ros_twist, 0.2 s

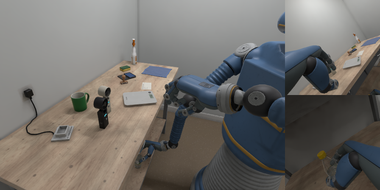R 716 -277 376, 75 45 -49, 52 -85 0, 50, tips 27 35 198, 36 110 199, 7 112 199, -22 107 193. L 582 73 1115, 30 -43 -85, -48 70 -53, 40, tips 26 -42 198, 42 -108 199, 11 -108 200, -18 -65 106. Camera 798 616 1486, -11 -86 -50, -99 12 1

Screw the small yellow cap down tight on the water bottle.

right_twist: {linear: {x: 0.003, y: 0.002, z: -0.010}, angular: {x: 0.00, y: 0.00, z: 0.00}}
right_gripper: {position: 0.036}
right_thumb: {thumb_x: 0.000, thumb_y: 0.000, thumb_z: 0.000}
right_index: {index_x: 0.000, index_y: 0.000, index_z: 0.000}
right_middle: {middle_x: 0.000, middle_y: 0.000, middle_z: 0.000}
right_ring: {ring_x: 0.000, ring_y: 0.000, ring_z: 0.000}
left_twist: {linear: {x: 0.000, y: 0.000, z: 0.000}, angular: {x: 0.00, y: 0.00, z: 0.00}}
left_gripper: {position: 0.040}
left_thumb: {thumb_x: 0.000, thumb_y: 0.000, thumb_z: 0.000}
left_index: {index_x: 0.000, index_y: 0.000, index_z: 0.000}
left_middle: {middle_x: 0.000, middle_y: 0.000, middle_z: 0.000}
left_ring: {ring_x: 0.000, ring_y: 0.000, ring_z: 0.000}
